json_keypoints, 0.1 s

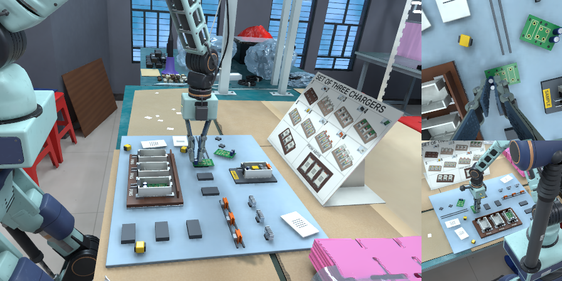R 477 125 47, 0 0 -100, 100 -3 0, 10. Base. Camera 290 -722 489, 24 88 -41, 97 -23 8
{"arm": {"points": [476.6, 124.5, 166.8, 461.7, 125.3, 46.8, 491.8, 124.3, 46.8]}, "base": [0.0, 0.0, 0.000]}

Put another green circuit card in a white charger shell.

{"arm": {"points": [476.3, 124.5, 172.3, 463.1, 125.3, 52.2, 490.4, 124.3, 52.3]}, "base": [0.0, -0.1, 0.000]}
